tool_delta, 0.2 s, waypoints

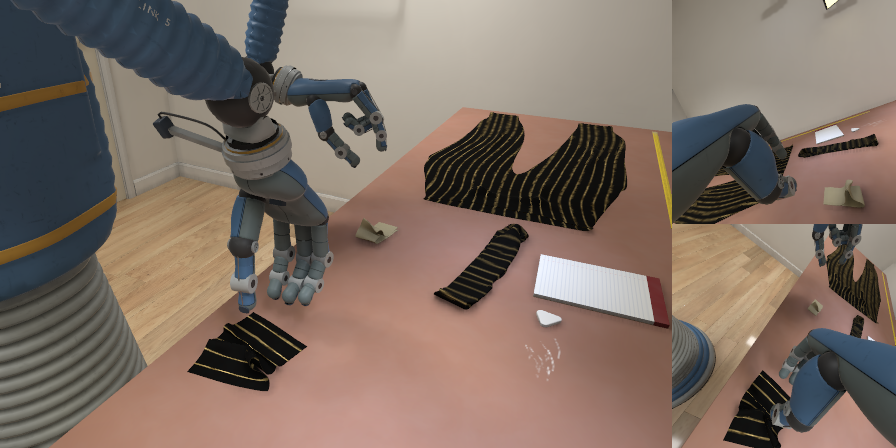R -108 440 623, -14 93 -33, 47 36 81, 58, tips 26 33 198, 37 117 200, 7 116 199, -22 117 194. L 68 357 1055, 50 83 -25, -83 54 12, 25, tips 26 -39 198, 28 -110 200, 11 -70 120, -19 -65 107. Camera 521, 0 46 89, 100 0 0

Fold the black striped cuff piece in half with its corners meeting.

R487465514477501505501t500500500i500500500m500500500r500500500 L499500500500500500499t500500500i500500500m500500500r500500500
